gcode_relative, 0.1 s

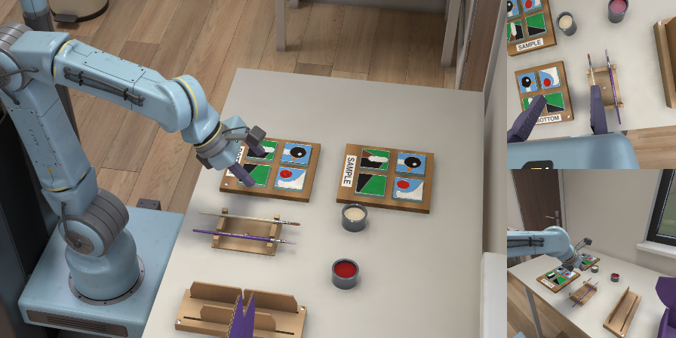R 404 -38 137, 59 0 -81, 0 -100 0, 72. Camera 672 -1070 1193, -17 70 -70, 98 21 -3

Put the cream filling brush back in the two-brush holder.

M2
